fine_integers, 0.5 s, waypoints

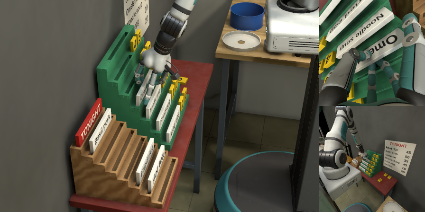R 564 269 203, 39 -2 -92, 91 -10 39, 12, tips 0 -13 146, 93 -30 143, 9 12 147, -8 12 147, -94 -30 143. Base. Camera 287 1773 1191, 12 -81 -58, -99 -14 -1
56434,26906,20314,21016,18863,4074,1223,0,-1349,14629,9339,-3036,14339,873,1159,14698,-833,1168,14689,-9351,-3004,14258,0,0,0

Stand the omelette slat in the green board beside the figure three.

56182,28303,23091,20978,18871,3972,1717,0,-1672,14659,9584,-3085,14193,1035,1376,14713,-1071,1454,14719,-9604,-3108,14154,5,-10,0
